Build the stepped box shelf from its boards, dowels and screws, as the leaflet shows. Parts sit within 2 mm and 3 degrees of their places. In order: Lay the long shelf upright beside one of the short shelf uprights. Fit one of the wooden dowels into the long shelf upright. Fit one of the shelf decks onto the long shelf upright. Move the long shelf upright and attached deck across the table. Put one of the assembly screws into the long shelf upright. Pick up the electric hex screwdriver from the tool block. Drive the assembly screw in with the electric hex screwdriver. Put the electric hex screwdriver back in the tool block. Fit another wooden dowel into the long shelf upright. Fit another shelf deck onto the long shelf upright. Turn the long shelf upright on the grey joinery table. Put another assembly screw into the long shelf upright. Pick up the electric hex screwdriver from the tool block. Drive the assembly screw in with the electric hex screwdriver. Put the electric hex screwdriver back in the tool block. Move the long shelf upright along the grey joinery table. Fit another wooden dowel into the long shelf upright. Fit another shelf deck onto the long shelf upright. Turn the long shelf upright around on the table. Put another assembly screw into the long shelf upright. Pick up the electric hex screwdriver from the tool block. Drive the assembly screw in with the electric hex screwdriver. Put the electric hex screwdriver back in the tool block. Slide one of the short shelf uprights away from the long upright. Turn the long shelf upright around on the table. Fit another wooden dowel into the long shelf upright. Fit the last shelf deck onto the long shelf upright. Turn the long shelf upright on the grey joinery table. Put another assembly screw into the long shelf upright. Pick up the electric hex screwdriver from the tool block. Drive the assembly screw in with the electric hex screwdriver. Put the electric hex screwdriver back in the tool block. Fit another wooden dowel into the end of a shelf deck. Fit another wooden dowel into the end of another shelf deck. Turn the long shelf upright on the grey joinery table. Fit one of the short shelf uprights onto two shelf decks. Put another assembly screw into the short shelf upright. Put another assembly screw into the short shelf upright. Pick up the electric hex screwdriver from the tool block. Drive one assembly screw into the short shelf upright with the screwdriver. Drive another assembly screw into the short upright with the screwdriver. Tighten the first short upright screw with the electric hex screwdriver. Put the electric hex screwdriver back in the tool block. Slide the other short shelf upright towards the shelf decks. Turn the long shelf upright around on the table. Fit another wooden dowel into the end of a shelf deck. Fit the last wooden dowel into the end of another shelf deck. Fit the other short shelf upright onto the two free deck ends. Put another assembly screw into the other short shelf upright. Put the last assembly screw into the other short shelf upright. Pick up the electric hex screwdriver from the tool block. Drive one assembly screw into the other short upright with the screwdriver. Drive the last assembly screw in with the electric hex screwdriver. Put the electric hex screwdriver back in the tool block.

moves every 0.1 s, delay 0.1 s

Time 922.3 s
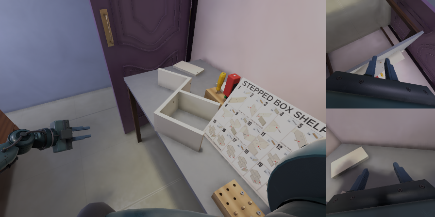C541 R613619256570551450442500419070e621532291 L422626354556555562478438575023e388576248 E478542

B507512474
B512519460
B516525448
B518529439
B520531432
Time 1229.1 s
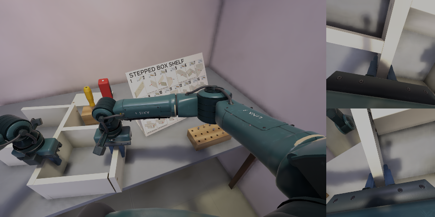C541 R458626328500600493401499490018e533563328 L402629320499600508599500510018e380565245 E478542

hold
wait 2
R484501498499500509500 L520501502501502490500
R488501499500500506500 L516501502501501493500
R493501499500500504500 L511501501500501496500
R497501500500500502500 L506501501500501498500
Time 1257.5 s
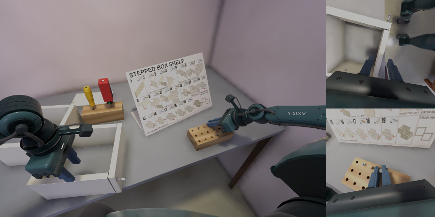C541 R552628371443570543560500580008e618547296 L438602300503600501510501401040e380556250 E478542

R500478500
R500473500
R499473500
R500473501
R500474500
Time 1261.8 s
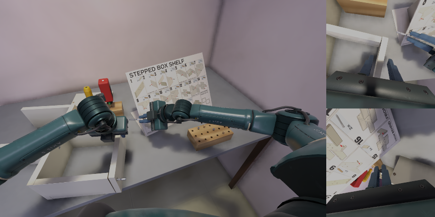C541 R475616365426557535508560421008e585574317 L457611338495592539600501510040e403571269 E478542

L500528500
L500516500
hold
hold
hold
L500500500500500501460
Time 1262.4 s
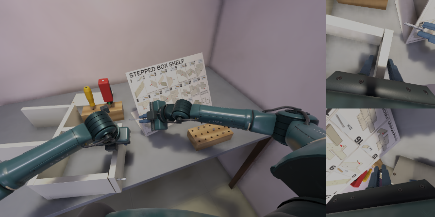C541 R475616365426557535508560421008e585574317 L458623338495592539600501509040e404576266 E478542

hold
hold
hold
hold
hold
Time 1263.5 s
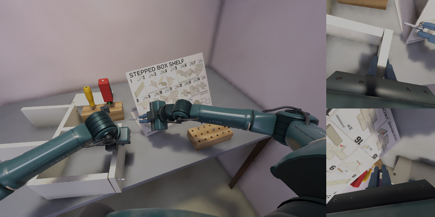C541 R475616365426557535508560421008e585574317 L458623338495592539600501510018e404576266 E478542

hold
hold
R498505491
R497510483500500501500
R496512480
R496510482500500501500e500519486
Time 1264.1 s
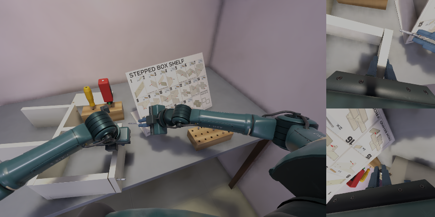C541 R474618361426557535508560421008e585576315 L458623338495592539600501510018e404576266 E478542

R493507487e496518488
R491504493e492514493
R490501497e491511497
R492500499e492509498
R495500500
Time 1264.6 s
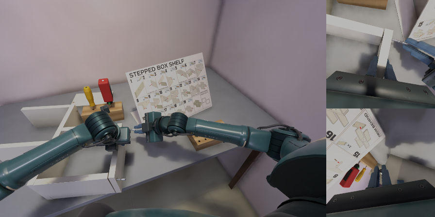C541 R470621355425556535508560420008e583584310 L458623338495592539600501510018e404576266 E478542

hold
hold
R497500500
R494500500 L500499500
R492500499 L501499500500501500500
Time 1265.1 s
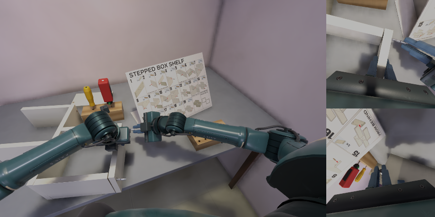C541 R469621356425556536507560420008e581585310 L457623338495592539600501510018e404576266 E478542

R491500498
R491500498500499501500
R489499498 L505499500500503500500
R488498497 L507499499
R487497497 L508499499500504500500
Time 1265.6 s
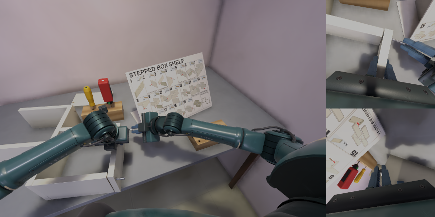C541 R467622356426557536508560420008e579587310 L456623338495592539599501511018e404576266 E478542

R493499500
hold
hold
hold
R501499501 L502499500500502500500
R501499501500500500515 L501499500500501500522
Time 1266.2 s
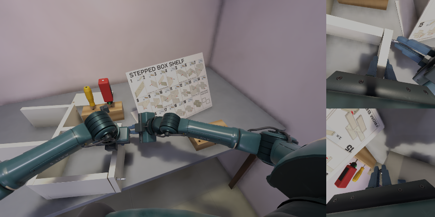C541 R464621355425556535508560421008e577587311 L457623338495592539600501510018e404576266 E478542

Re499503496 L501499500500500501500
hold
hold
hold
hold
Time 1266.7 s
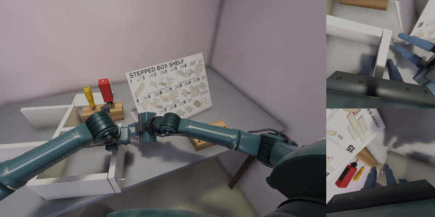C541 R464622355425556535508560420023e577589310 L458623338494592539599502510040e405576267 E478542

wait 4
R502500500 L500498500
R508497501 L500488500
R515493501 L500476500
R518486502 L500464500
R517480502e518486503 L500459500
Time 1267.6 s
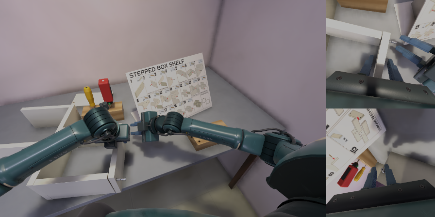C541 R468620355425556535508560421023e580587309 L458618338495592539600502510040e404574267 E478542

R514480502e515486504 L500464500
R510485501e511490502 L500474500
R505491500e505494501 L500486500
Re502498501
hold
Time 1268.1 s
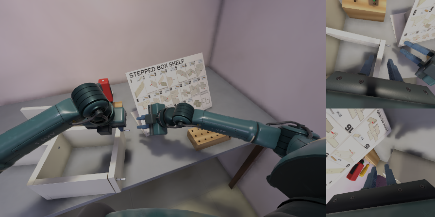C541 R474612356425556535508560421023e587581310 L457601338494592539599502510040e403567271 E478542

hold
hold
hold
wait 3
R501488504503500502500 L487495497498500498500
R502474508506499504500 L472490493496499497500
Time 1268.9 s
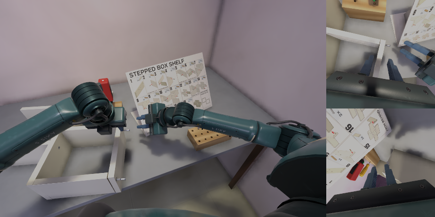C541 R474611356425556535508560421023e587581311 L458601338494592539599502510040e403567271 E478542

R502461511510498507500e509489502 L458488488494498495500
R502453514513498509500e510488502 L451491486493498494500
R503451516516498510500e510490500 L447497485493498493500
R503453517518498511500e509492499 L449502486493498494500
R503464514516498510500e507494499 L458506489494498495500
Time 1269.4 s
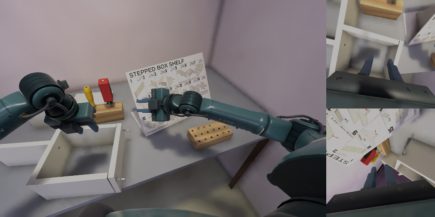C541 R476591363417538542501575434023e591576311 L436597331503596529599493513040e389564259 E478542

R503476511512499508500 L471507492495499496500
R502489507506499505500 L485505495
L495501499
L499500500
hold
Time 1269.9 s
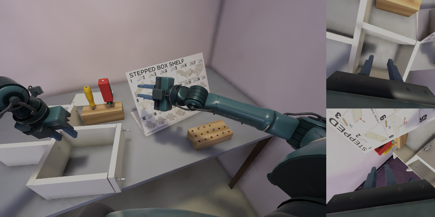C541 R477579368413519545492586449023e593574311 L422599328508597523598488515040e383564251 E478542

hold
hold
hold
R499500499
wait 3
B500501499
B500504498
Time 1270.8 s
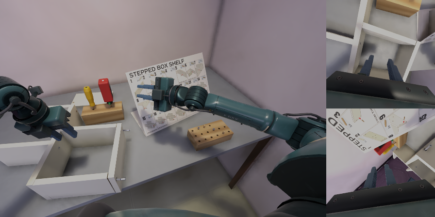C541 R477580367413519545492585449023e593575311 L422599328508597523598489515040e383564251 E478542

B500508495
B500512492
B500517489
L500500500 B500521487
B500524485
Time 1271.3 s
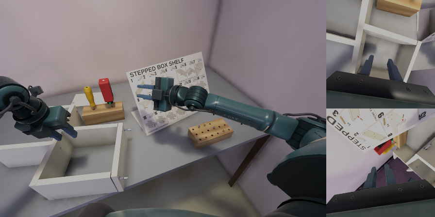C541 R477580367413519545492585449023e593575311 L422599328508597523598489515040e383564251 E478542

B501527482
B501530480
B500533479
B500535478
R500500500 B501536477
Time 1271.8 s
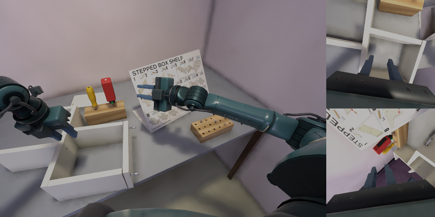C541 R477580367413519545492585449023e592575309 L422599328508597523598489515040e382564251 E478542

B501537476
B501538476
B501538476
B501537476
B500536476
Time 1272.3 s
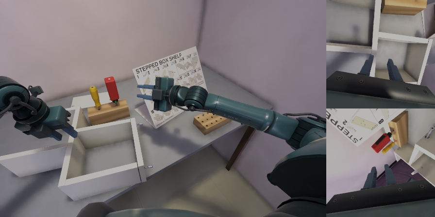C541 R477580367413519545492585449023e592575309 L422599328508597523598489515040e382564251 E478542

B500535477
B500534478
B501531480
B501528482
B500525484
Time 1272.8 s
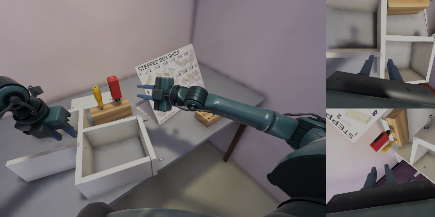C541 R477580367413519545492585449023e593575311 L422599328508597523598489515040e384564251 E478542

B500522486
B500518488
B500514491
B500510494
B500506496
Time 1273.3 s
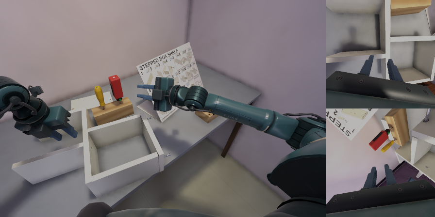C541 R477580367413520545492585449023e593575311 L422599328508597523598489515040e384564251 E478542

hold
hold
hold
hold
R494500506505498494540
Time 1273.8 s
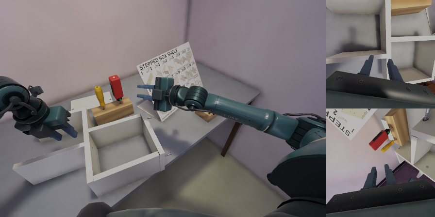C541 R477580367413519545492585449023e593575311 L422599328508597523598489515040e383564251 E478542

R487501512511496487540
R481502515515495482540
R478504515518494478534
R477505513520493477500e474478524
R478507511521492476500e473480521
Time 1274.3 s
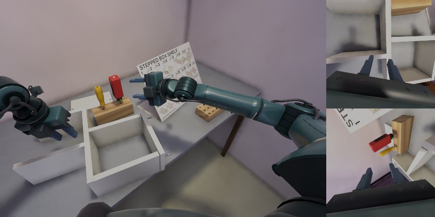C541 R469581373416531544518593468054e585568320 L422599328508597523598489515040e383564251 E478542

R479509509520493476500e472485517
R480511506520493477500e472488514
R483512504520493477500
R486513503520493476500
R489513502520493476500
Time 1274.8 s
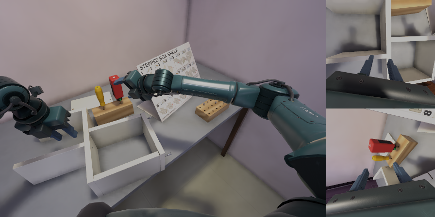C541 R458586377427548549559580509070e570560328 L422599328508597523598489515040e383564251 E478542

R492513501521493477500e481491506
R496513500521493477500e483491505
R500512500520493477500e485492504
R505512501519493477500e490492503
R509511501519493478500e493491503
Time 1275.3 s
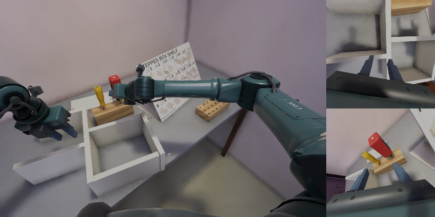C541 R454593378443555561582537543070e560556332 L422599328508597523598489515040e383564251 E478542

R510508501516494482500e496493502
R508505501511496487500e498496501
R505503501505498493500
R502501500
hold
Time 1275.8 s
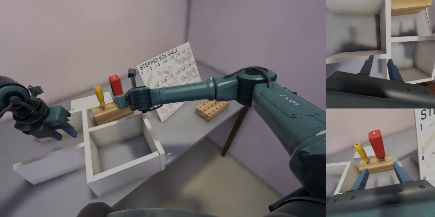C541 R458596378453553570583500555070e558552333 L422599328508597523598489515040e383564251 E478542

hold
hold
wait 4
R493506511501501500500
R485511522
R480514529501501500500
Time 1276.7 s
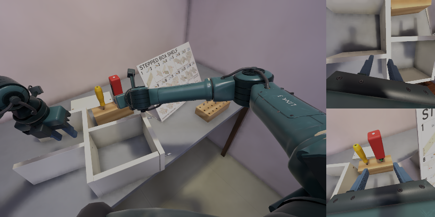C541 R456598382454553571584500554070e557553333 L422599328508597523598489515040e383564251 E478542

R479514531501502501500
R480511530
R483507527
R485503524e472497497
R486501522
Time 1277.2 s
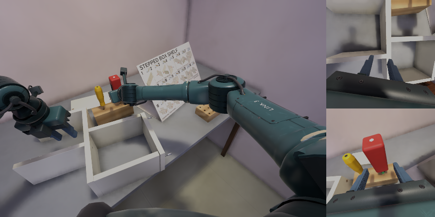C541 R447603396455552572585500553070e541557331 L422599328508597523598489515040e383564251 E478542

R486500521
R489500519
R493499511
R498499504
hold
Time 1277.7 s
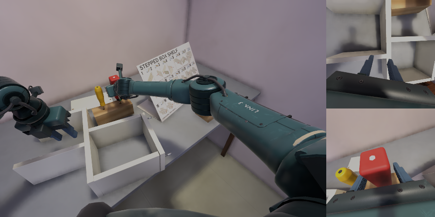C541 R440604405455552572585500553070e528556328 L422599328508597523598489515040e384564251 E478542

hold
R500500500500500500460
R500500500500500500460
R500500500500500500460
R500500500500501500460
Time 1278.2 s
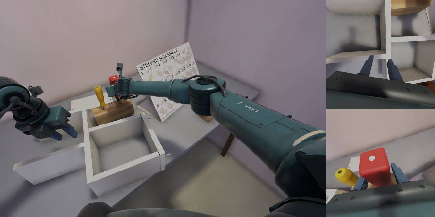C541 R441604406455552572585500553054e528556328 L422599328508597523598489515040e383564251 E478542

R500500500500501500460
R499500500500500500460
R500500500500499500490
R500500500500500500490
R500500500500500500490
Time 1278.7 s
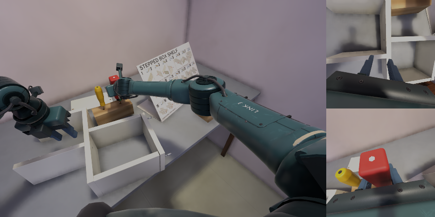C541 R441604406455552572585500553042e528556328 L422599328508597523598489515040e383564251 E478542

hold
hold
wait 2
R500488500
R500475500
R499465500
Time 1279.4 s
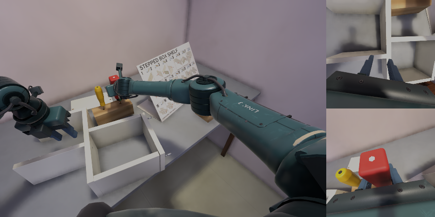C541 R441604406455552572585500553042e529556328 L422599328508597523598489515040e383564251 E478542

R500466500
R501467498
R503469493
R505476476500497500500e524484507
R505482458500494500500e532488507
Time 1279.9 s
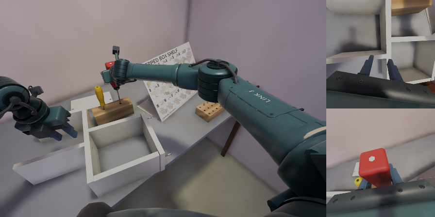C541 R441587405455552572585500553042e533547331 L422599328508597523598489515040e384564251 E478542

R498484446500490500500e529489505
R489482442499487500500
R484482440499485499500
R483481439500484500500
R484481439500484500500e505488501
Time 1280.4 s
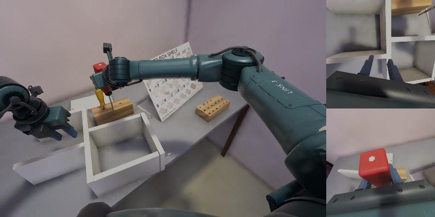C541 R439576377442553562573500568042e546541334 L422599328508597523598489515040e384564251 E478542

R485483442499485500500e502486500
R488486452499488500500
R491490464499491500500
R494494481500494500500
R497497493
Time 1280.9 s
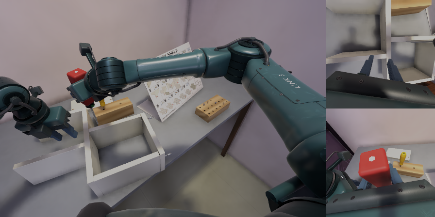C541 R433568349429553546555500584042e547536334 L422600328508597523598489515040e384564251 E478542

hold
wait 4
R501499500
hold
R502499499499501500500 L501499500500501500500
R514501495494505500500 L509496498501508502500
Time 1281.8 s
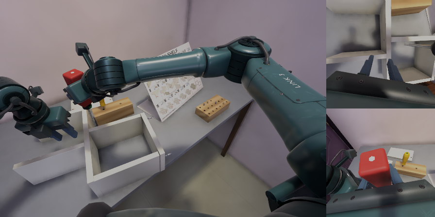C541 R432568348428553545553500585042e547536334 L422600328508597523598489515040e383564251 E478542

R529504489488511501500 L519491496502516505500
R545507485482516501500e528502500 L529488495504523508500e502497507
R555510483478519501500e535501498 L534487494505529509500
R560512484476521501500e541504497 L535488493504532510500
R561513486476522500500e543505494 L533489493504532511500
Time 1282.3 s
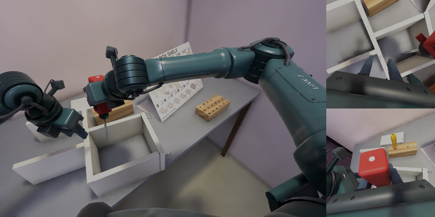C541 R450570342437564545570521569042e558536334 L433595326506596526598499482040e385562255 E478542

R562515489476522500500e547504490 L532493493505531511500
R562516491476521500500 L531495493505531510500
R561517494476521500500 L529496493504531511500
R560519496476521501500 L528498492504531511500
R560522498476522501500 L526501492505531512500
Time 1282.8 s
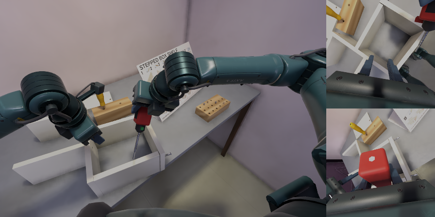C541 R482578337452581534588542522042e584540327 L450591322503595531569521431040e390558263 E478542

R559523499475522500500 L526502493505531512500
R557525500475522500500e543499466 L526503493504531512500
R556528502475522501500 L525505493504530512500
R553530504475522501500 L524507492505530513500
R551533505475523500500 L524507492505531513500
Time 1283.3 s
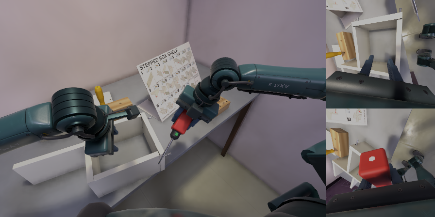C541 R517594337461592509583539461042e608542310 L466593318501592538508538408040e395555269 E478542

R547536506475523500500 L525508492504531514500
R543539507475522501500 L525509493504530514500
R537542508475522501500 L525510493504529514500
R531544508476522500500 L525510493505529514500
R523538507480518500500 L526510492505530515500
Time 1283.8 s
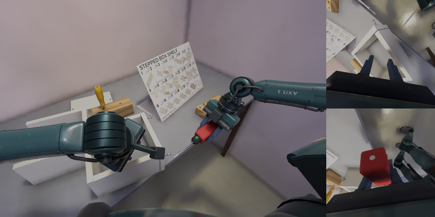C541 R539615342457589482556510418042e615544301 L479598314501589545447539424040e403551277 E478542

R515529505486513500500 L527511493504530515500
R508516503492508500500 L528511493504529516500
L528511493504528515500
L524508494503523513500
L518506496502517510500
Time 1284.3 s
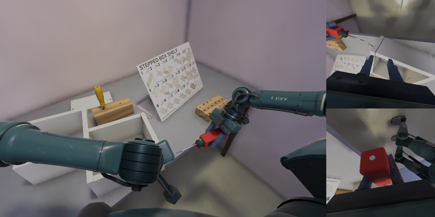C541 R545626344453584473541494409042e613548304 L492603311502586551410524464040e417547284 E478542

L510503498502509505500
L504501499501503501500
hold
hold
hold
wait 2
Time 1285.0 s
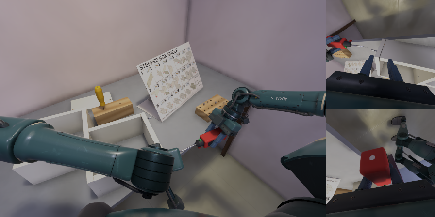C541 R545626344453584473541494409042e613548304 L497605310502585553403515479040e423545287 E478542

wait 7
R496496501
R492493501
R493494501
hold
hold
